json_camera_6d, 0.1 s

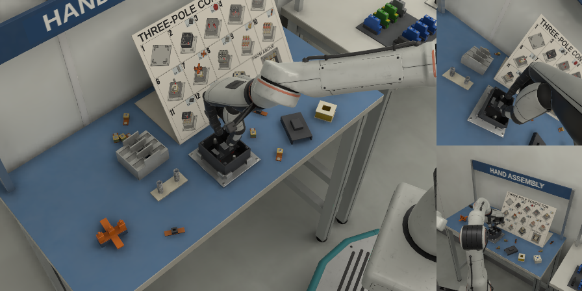R 15 -26 1315, 0 62 79, -65 -59 47, 9, tips 22 45 177, 22 88 178, 9 61 106, -14 57 94, -30 55 85. Base. Camera 1115, 0 -62 -79
{"arm": {"position": [0.015, -0.026, 1.315], "rotation": [-0.757, 0.516, -0.401, -0.653, -0.593, 0.470], "gripper": 0.009, "thumb": [0.022, 0.045, 0.177], "index": [0.022, 0.088, 0.178], "middle": [0.009, 0.061, 0.106], "ring": [-0.014, 0.057, 0.094], "little": [-0.030, 0.055, 0.085]}, "base": [0.000, 0.000, 0.000]}

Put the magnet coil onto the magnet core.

{"arm": {"position": [0.018, -0.030, 1.315], "rotation": [-0.785, 0.490, -0.379, -0.619, -0.615, 0.488], "gripper": 0.010, "thumb": [0.022, 0.043, 0.177], "index": [0.022, 0.089, 0.178], "middle": [0.009, 0.062, 0.106], "ring": [-0.015, 0.057, 0.093], "little": [-0.030, 0.056, 0.085]}, "base": [0.000, 0.000, 0.000]}
